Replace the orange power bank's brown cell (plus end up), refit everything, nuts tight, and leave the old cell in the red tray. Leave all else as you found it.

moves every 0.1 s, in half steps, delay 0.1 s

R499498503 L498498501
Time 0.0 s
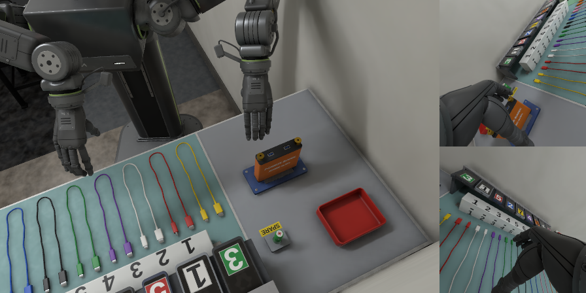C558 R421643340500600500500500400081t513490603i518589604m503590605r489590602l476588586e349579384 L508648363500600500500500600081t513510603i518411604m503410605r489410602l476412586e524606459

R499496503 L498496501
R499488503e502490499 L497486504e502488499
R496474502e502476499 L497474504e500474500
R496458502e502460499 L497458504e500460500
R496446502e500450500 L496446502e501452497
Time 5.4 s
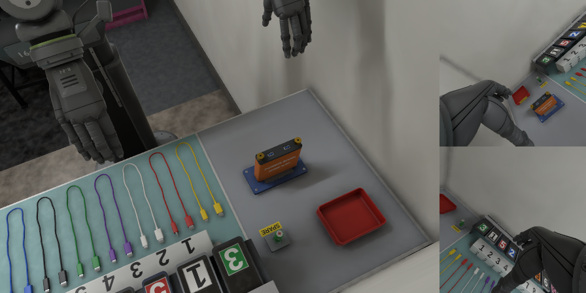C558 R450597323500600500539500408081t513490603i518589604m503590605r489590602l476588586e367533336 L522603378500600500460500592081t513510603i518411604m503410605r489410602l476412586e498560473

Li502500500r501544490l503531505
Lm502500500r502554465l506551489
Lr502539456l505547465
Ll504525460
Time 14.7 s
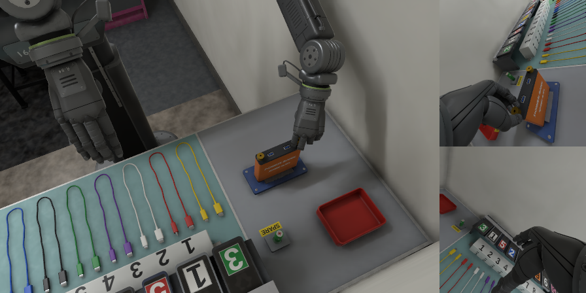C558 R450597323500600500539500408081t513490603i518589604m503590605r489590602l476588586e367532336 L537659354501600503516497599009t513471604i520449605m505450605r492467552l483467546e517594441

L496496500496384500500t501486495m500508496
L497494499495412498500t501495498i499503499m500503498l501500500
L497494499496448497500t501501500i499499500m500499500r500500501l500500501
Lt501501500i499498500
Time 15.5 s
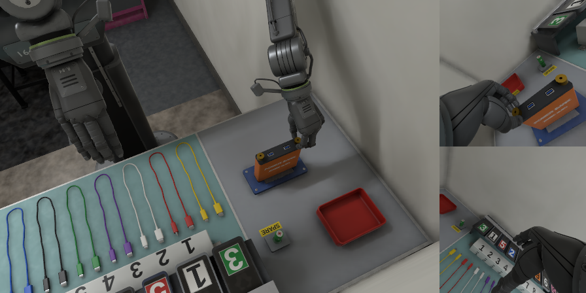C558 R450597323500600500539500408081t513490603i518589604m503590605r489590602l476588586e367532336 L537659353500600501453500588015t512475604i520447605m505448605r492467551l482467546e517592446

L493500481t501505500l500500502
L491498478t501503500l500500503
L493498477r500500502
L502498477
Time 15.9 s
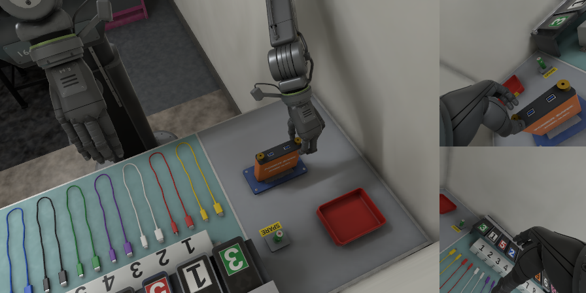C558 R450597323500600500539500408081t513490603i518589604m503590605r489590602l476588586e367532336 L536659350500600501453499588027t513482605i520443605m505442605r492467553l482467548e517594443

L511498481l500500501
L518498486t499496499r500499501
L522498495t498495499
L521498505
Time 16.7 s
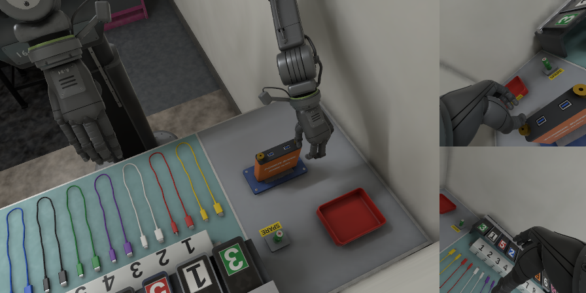C558 R450597322500600500539500408081t513490603i518589604m503590605r489590602l476588586e367532336 L541659348500600500453500588018t518473603i520443605m505442605r492466555l482467550e517595440

L486502530t490506501
L476500519t494509502
L472496507t501506502
L473498496t505502501
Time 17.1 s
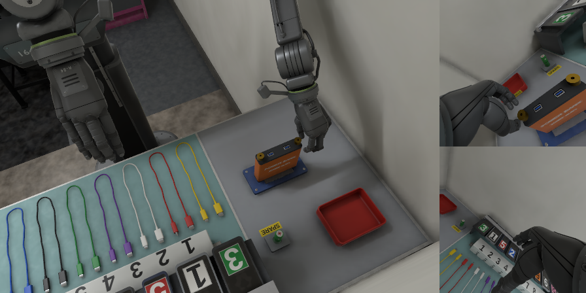C558 R450597323500600500539500408081t513490603i518589604m503590605r489590602l476588586e367532336 L540659352500600500452500588023t506478604i520443605m505442605r492466555l482467550e517593444

L476500488t506500500
L484500481t506499500
L491498478t505497500
L502498477t504495500
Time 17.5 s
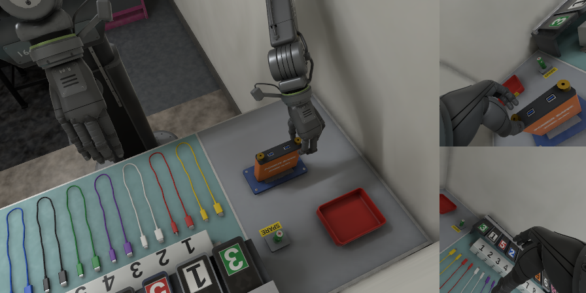C558 R450597323500600500539500408081t513490603i518589604m503590605r489590602l476588586e367532336 L536659350500600501453500588028t512483605i520443605m505442605r492466555l482467550e517594443

L511498481t502495499
L518498486t500495499
L522498495
L521496505t497497500
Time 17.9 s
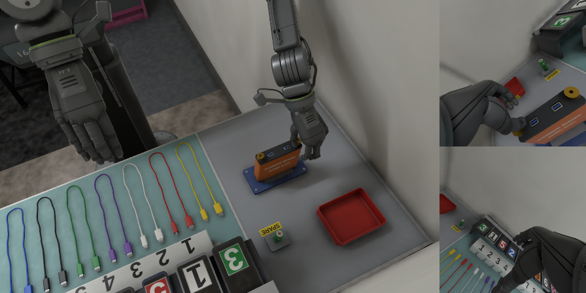C558 R450597323500600500539500408081t513490603i518589604m503590605r489590602l476588586e367532336 L538659347500600501452499588023t517478604i520443605m505442605r492466555l482467550e517595440

L519498515t495499500
L512498523t494501500
L506500529t493504500
L495500530t493507501
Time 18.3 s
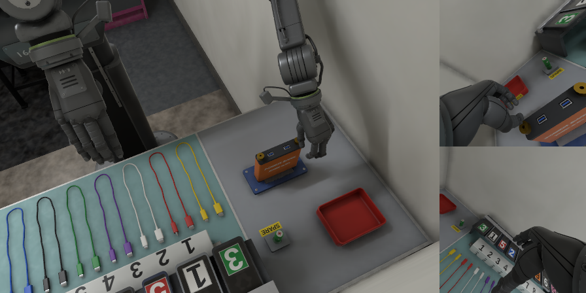C558 R450597323500600500539500408081t513490603i518589604m503590605r489590602l476588586e367532336 L541659348500600500452500588016t515471603i520443605m505442605r492466555l482467550e517595440

L484500526t495510502
L475500517t497512502
L471498508t500511502
L474498498t502506501
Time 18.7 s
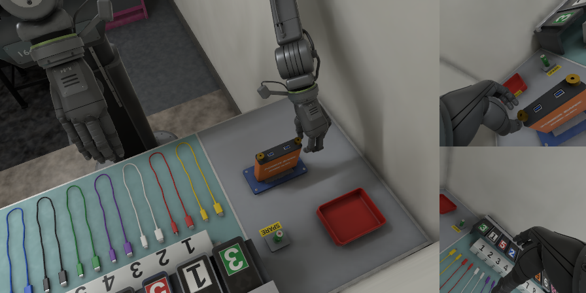C558 R450597323500600500539500408081t513490603i518589604m503590605r489590602l476588586e367532336 L540659352500600500452500588025t508480604i520443605m505442605r492466555l482467550e517593444

L478498489t503500500
L486498480t503497500
L491498478t502496500
L503498479t502496500
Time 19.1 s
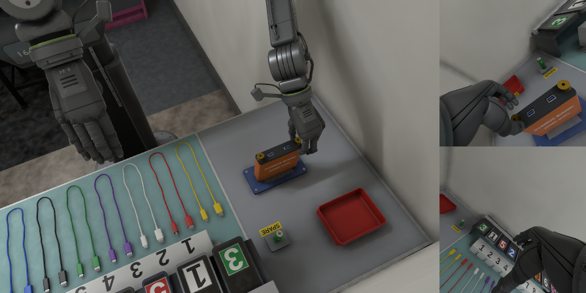C558 R450597323500600500539500408081t513490603i518589604m503590605r489590602l476588586e367532336 L536659350500600501453499588028t511483605i520443605m505442605r492466555l482467550e517594443

L510498479t502494499
L517498485t502492499
L521498494t500490498
L522498504t498491498
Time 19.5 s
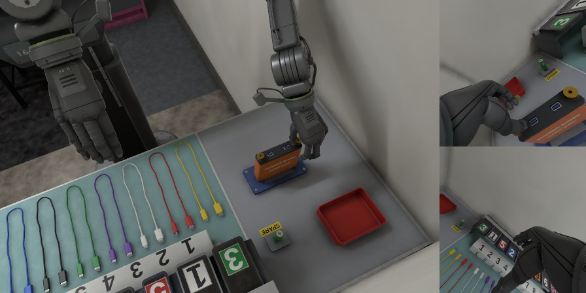C558 R450597323500600500539500408081t513490603i518589604m503590605r489590602l476588586e367532336 L538659347500600501452499588027t516482605i520443605m505442605r492466555l482467550e517595440

L522498516t495493498
L514500524t494497499
L506500529t494501500
L494500528t495504501
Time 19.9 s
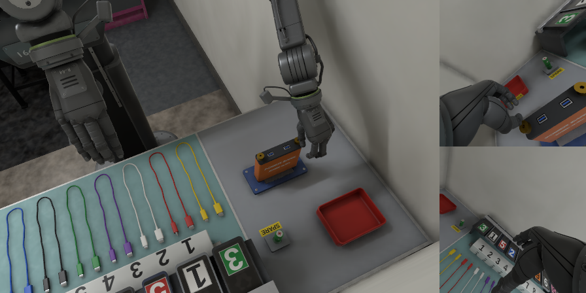C558 R450597323500600500539500408081t513490603i518589604m503590605r489590602l476588586e367532336 L541659349500600500452500588016t514471602i520443605m505442605r492466555l482467550e517595440

L483500524t497507502
L477500516t498509503
L473498509t501511503
L472498507t503510502
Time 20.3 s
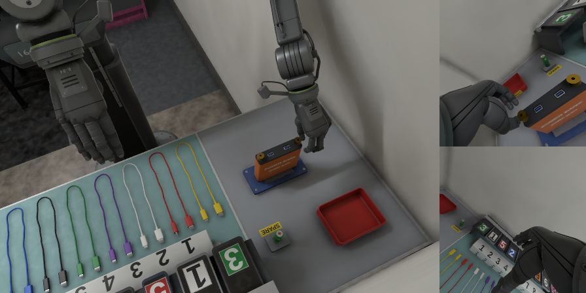C558 R450597323500600500539500408081t513490603i518589604m503590605r489590602l476588586e367532336 L540659352500600501452500588020t508475604i520443605m505442605r492466555l482467550e517594444

L476498510t505507501
L486498512t504503500
Lt502498500
hold
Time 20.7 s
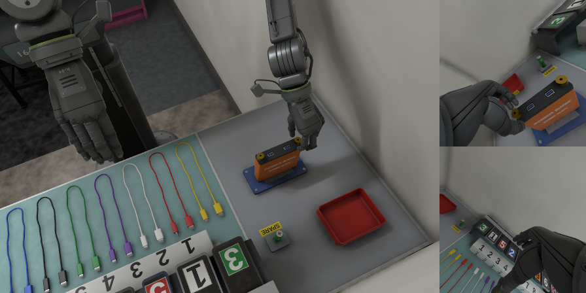C558 R450597323500600500539500408081t513490603i518589604m503590605r489590602l476588586e367532336 L537659353500600501453500588028t512483605i520443605m505442605r492466555l482467550e517593445

Lt500496500
hold
hold
hold
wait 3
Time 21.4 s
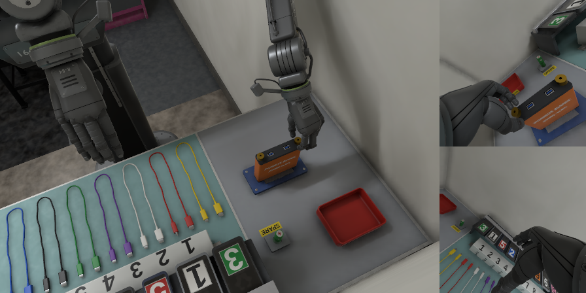C558 R450597323500600500539500408081t513490603i518589604m503590605r489590602l476588586e367532336 L537659354500600501453500588024t513479605i520443605m505442605r492466555l482467550e517593446

hold
L502498495
L503498487
L498498483
L493498481
L492498479t500499499
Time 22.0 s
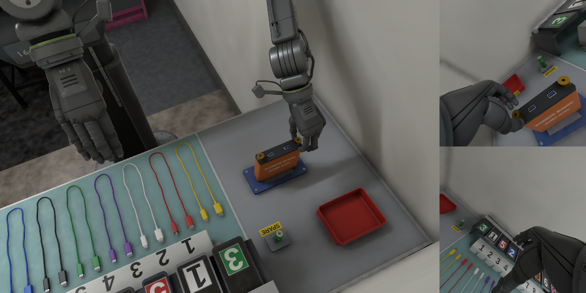C558 R450597323500600500539500408081t513490603i518589604m503590605r489590602l476588586e367532336 L537659352500600501453500588025t512480605i520443605m505442605r492466555l482467550e517593444

L494498476
L503498476e505502475
L511498478t502493499
L518498486t501491499
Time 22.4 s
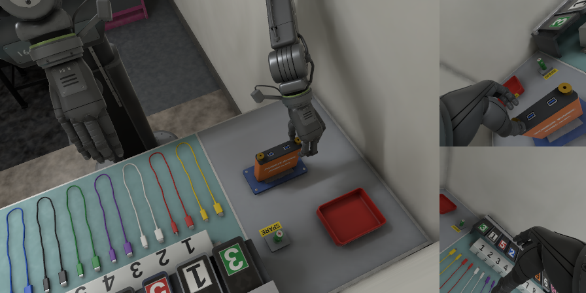C558 R450597323500600500539500408081t513490603i518589604m503590605r489590602l476588586e367532336 L537659349500600501452499588030t512485605i520443605m505442605r492466555l482467550e517595441

L523498497t499490498
L524498508t497492498
L522498516t495494499
L513498525t494499500
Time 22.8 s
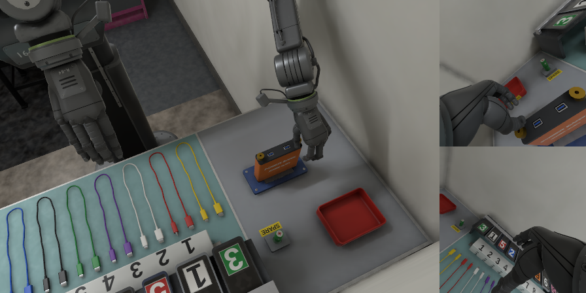C558 R450597322500600500539500408081t513490603i518589604m503590605r489590602l476588586e367532336 L540659347500600501453499588020t517475603i520443605m505442605r492466555l482467550e518595439

L503498528t494502501
L491498527t495506501
L482498522t497507502
L476498514t500509502
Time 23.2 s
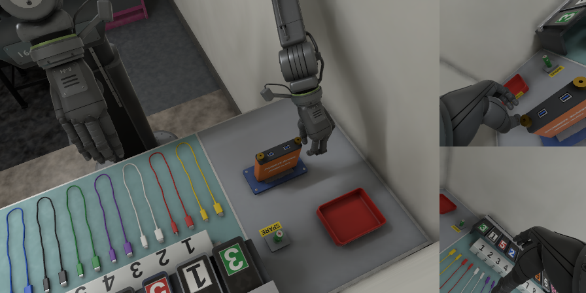C558 R450597323500600500539500408081t513490603i518589604m503590605r489590602l476588586e367532336 L541659350500600501453500588016t510471603i520443605m505442605r492466555l482467550e517593442

L473498505t502508502
L475498495
L478498487t504503500
L486498480
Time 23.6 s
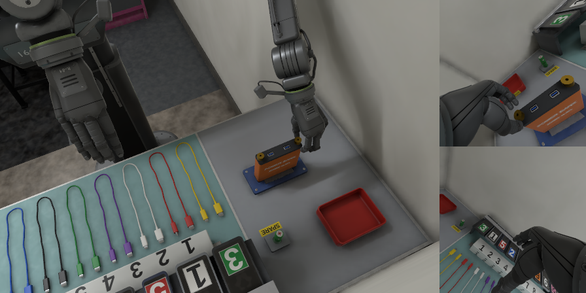C558 R450597323500600500539500408081t513490603i518589604m503590605r489590602l476588586e367532336 L538659352500600501453500588026t510481605i520443605m505442605r492466555l482467550e517593444

L493498477t503499500
L504498478t502497500
L513498482t502496500
L519498488t500493499
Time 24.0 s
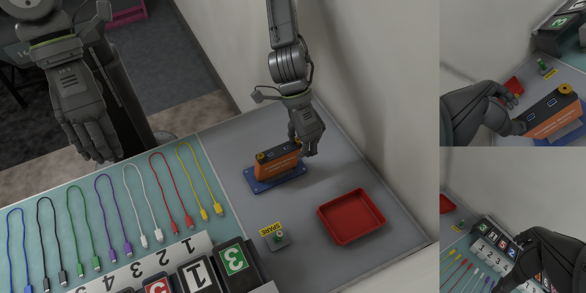C558 R450597323500600500539500408081t513490603i518589604m503590605r489590602l476588586e367532336 L537659349500600501452499588030t514485605i520443605m505442605r492466555l482467550e517594441

L523498497t498493499
L522498507
L520498517t494494499
L513500525t491497499
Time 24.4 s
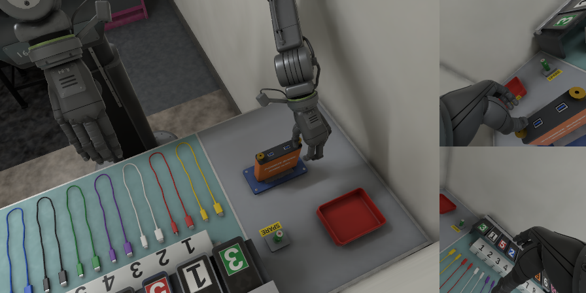C558 R450597323500600500539500408081t513490603i518589604m503590605r489590602l476588586e367532336 L540659347500600500452500588024t519479605i520443605m505442605r492466555l482467550e518595439

L504500529t491501500
L492500529t492505500
L481500525t494508501
L475500517t497510502
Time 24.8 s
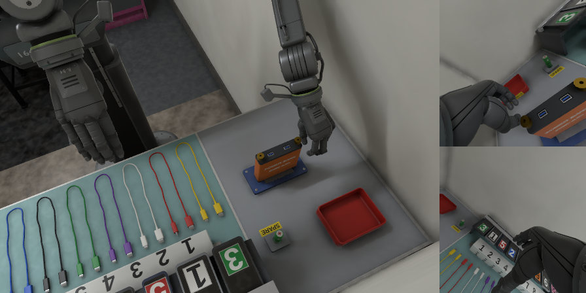C558 R450597323500600500539500408081t513490603i518589604m503590605r489590602l476588586e367532336 L542659350500600500452500588016t511471603i520443605m505442605r492466555l482467550e517594442

L472500507t500508502
L475498495t502506501
L479498486t504502501
L486498480t504499500
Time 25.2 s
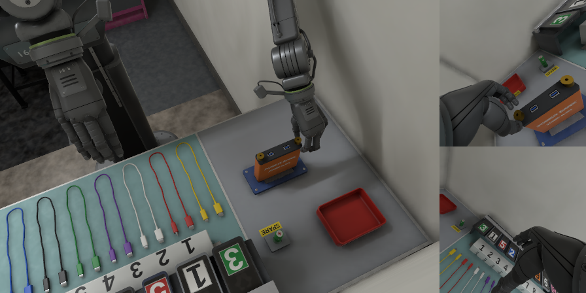C558 R450597323500600500539500408081t513490603i518589604m503590605r489590602l476588586e367532336 L538659352500600501452500588026t508481604i520443605m505442605r492466555l482467550e517593444

L493498477t504496500
L503498479t503495499
L512498480t503493499
L518498486t502491499
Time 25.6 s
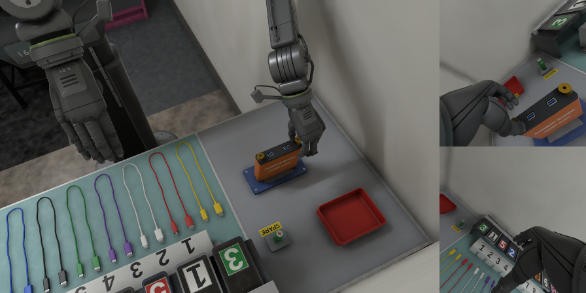C558 R450597323500600500539500408081t513490603i518589604m503590605r489590602l476588586e367532336 L537659349500600501452499588030t512485605i520443605m505442605r492466555l482467550e517594441

L524498494t500491499
L523498506t497492499
L522498516t495494499
L513498525t494498499
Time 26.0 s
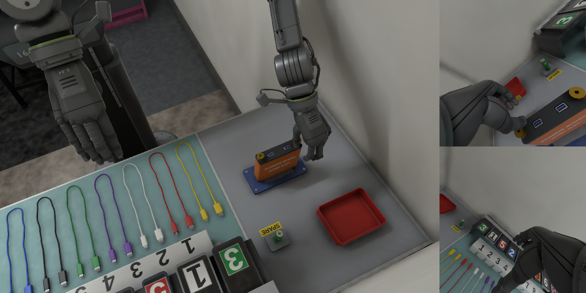C558 R450597322500600500539500408081t513490603i518589604m503590605r489590602l476588586e367533336 L540659347500600501453499588021t518476604i520443605m505442605r492466555l482467550e518595439

L504498529t493502500
L492500529t494506501
L483500524t495509502
L477500516t497511502
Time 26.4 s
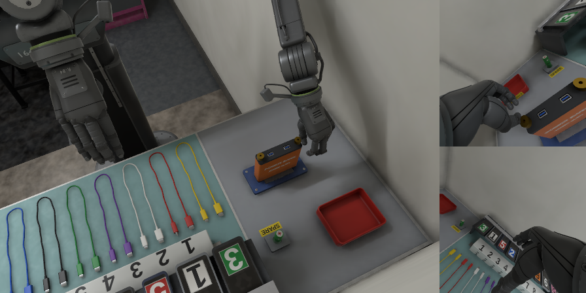C558 R450597323500600500539500408081t513490603i518589604m503590605r489590602l476588586e367532336 L541659350500600500452500588014t512469602i520443605m505442605r492466555l482467550e517594442

L472498507t500512502
L473498496t502508501
L478498487t503505501
L487498480t503499500
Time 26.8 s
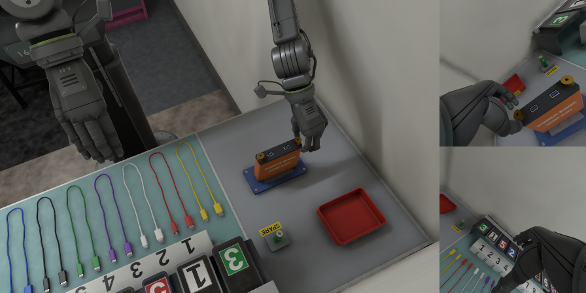C558 R450597323500600500539500408081t513490603i518589604m503590605r489590602l476588586e367532336 L538659352500600501453500588026t509481604i520443605m505442605r492466555l482467550e517593444

L495498478t503497500
L505498479t502495500
L512498483
L517498489t499495499
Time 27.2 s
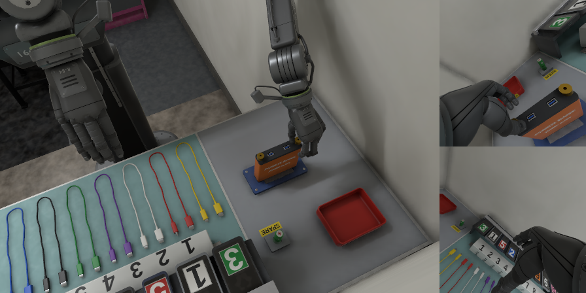C558 R450597323500600500539500408081t513490603i518589604m503590605r489590602l476588586e367532336 L537659348500600501452499588027t514482605i520443605m505442605r492466555l482467550e517594441

L521498498t497496499
L522498509
L520500517t494500500
L510500524
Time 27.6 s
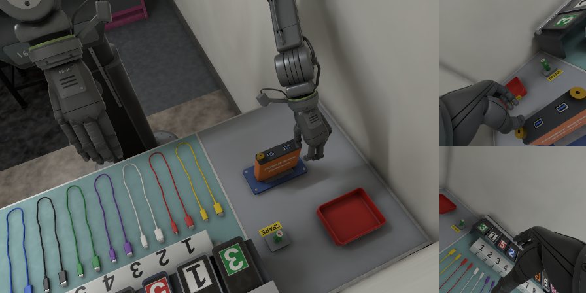C558 R450597323500600500539500408081t513490603i518589604m503590605r489590602l476588586e367532336 L540659347500600501452500588020t516475604i520443605m505442605r492466555l482467550e518595439

L501500529t496505501
L489500526t498506501
L481498521t500506501
L477498512
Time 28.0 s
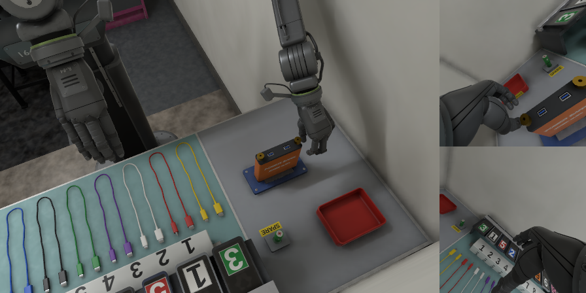C558 R450597323500600500539500408081t513490603i518589604m503590605r489590602l476588586e367532336 L541659351500600501453500588022t510477604i520443605m505442605r492466555l482467550e517594442

L474498506t503503500
L477498507t503501500
L481498512t503500500
Lt502498500
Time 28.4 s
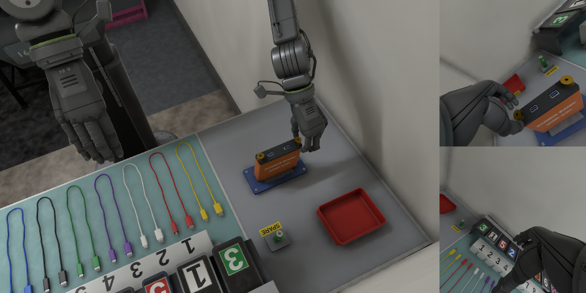C558 R450597323500600500539500408081t513490603i518589604m503590605r489590602l476588586e367532336 L538659352500600500453500588026t511481604i520443605m505442605r492466555l482467550e517593444

L493498508
Lt500498500
hold
hold
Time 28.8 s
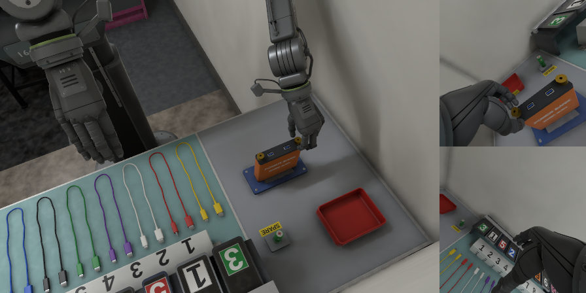C558 R450597323500600500539500408081t513490603i518589604m503590605r489590602l476588586e367532336 L537659354500600501453500588024t513479605i520443605m505442605r492466555l482467550e517593446

L502498495
L503498489
L498498483
L491498482
L491498478
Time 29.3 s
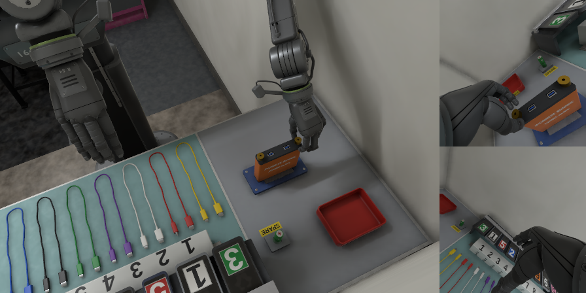C558 R450597323500600500539500408081t513490603i518589604m503590605r489590602l476588586e367532336 L537659352500600501453499588025t512480605i520443605m505442605r492466555l482467550e517593444

L494498476
L504498478
L513498482t499497499
L520498490
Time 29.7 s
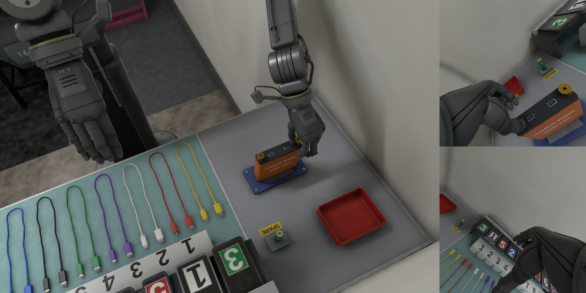C558 R450597323500600500539500408081t513490603i518589604m503590605r489590602l476588586e367532336 L537659348500600501452499588026t514481605i520443605m505442605r492466555l482467550e517595441

L521498498t497498499
L521498510
L518498518t495501500
L510500524t496504501
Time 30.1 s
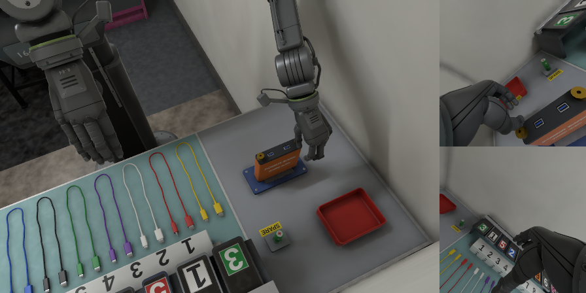C558 R450597323500600500539500408081t513490603i518589604m503590605r489590602l476588586e367532336 L540659347500600501452500588020t515475603i520443605m505442605r492466555l482467550e518595439

L500500527t497506502
L489500526t499506502
L481498521t500505501
L477498512t501503500
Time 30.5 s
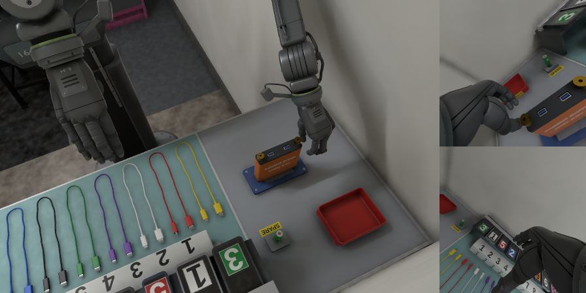C558 R450597323500600500539500408081t513490603i518589604m503590605r489590602l476588586e367532336 L541659351500600501453500588023t510478604i520443605m505442605r492466555l482467550e517594442

L474498506t502496500i500502500m500503500
L477496507t503493500i500504500m500505500
L481496512t503498500m500505500
L488496511i500504501m500505500
